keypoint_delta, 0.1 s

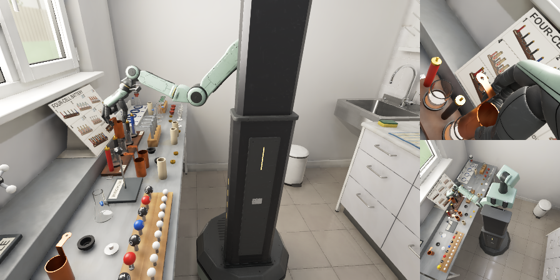R -479 418 1080, 0 100 1, -86 0 -51, 40, tips 19 25 149, 32 83 150, 8 85 150, -13 51 68. Base. Camera 627, 0 44 90, 100 -1 0

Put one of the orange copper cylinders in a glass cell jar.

R496507501486500494513499505t502524494i498487496m500488496r500500500 B500500500
